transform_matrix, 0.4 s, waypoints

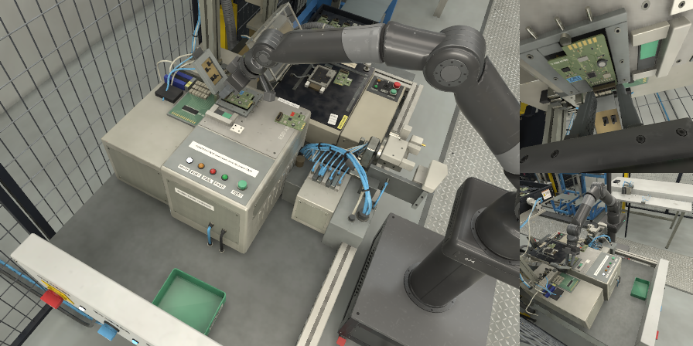R 79 -849 955, 0 -54 -84, 100 0 0, 31. Camera 803 -415 1721, -54 -23 -81, -47 88 6
matrix: 0.001 1.000 -0.002 0.079 0.843 -0.002 -0.538 -0.849 -0.538 -0.001 -0.843 0.955; gripper: 0.031

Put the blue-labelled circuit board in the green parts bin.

matrix: 0.001 1.000 -0.002 0.145 0.844 -0.002 -0.537 -0.820 -0.537 -0.001 -0.844 0.985; gripper: 0.027
